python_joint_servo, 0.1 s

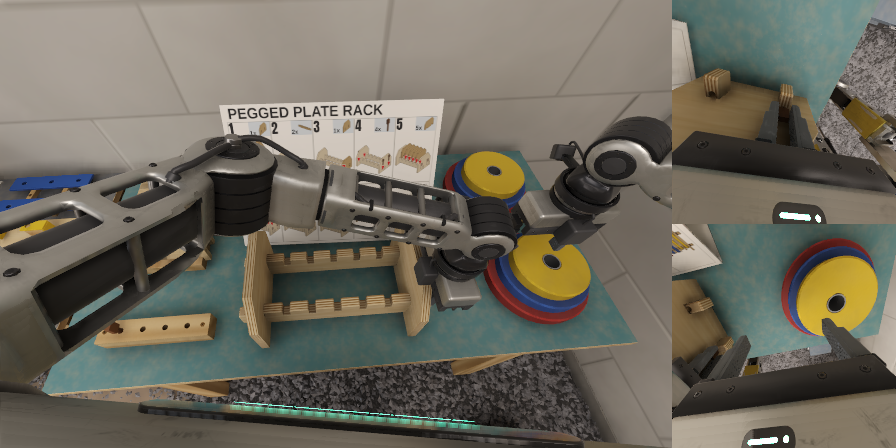R joints 54 66 -70 112 72 -82 36, 383 -300 158, 0 0 -100, 15 -99 0, 100. L joints 65 -15 -102 72 69 -82 11, 311 -143 92, -1 6 -100, -99 -15 0, 16. Torso joints 473. Base. Head 4 56. Camera 110 5 594, 56 4 -83, 7 -100 0
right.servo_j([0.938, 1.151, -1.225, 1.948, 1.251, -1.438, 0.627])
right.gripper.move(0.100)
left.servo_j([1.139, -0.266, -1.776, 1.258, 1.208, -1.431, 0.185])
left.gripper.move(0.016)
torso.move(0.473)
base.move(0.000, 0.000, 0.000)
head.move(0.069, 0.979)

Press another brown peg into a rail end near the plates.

right.servo_j([0.939, 1.150, -1.224, 1.945, 1.254, -1.440, 0.624])
left.servo_j([1.122, -0.265, -1.788, 1.241, 1.197, -1.412, 0.178])
left.gripper.move(0.000)
head.move(0.069, 0.977)
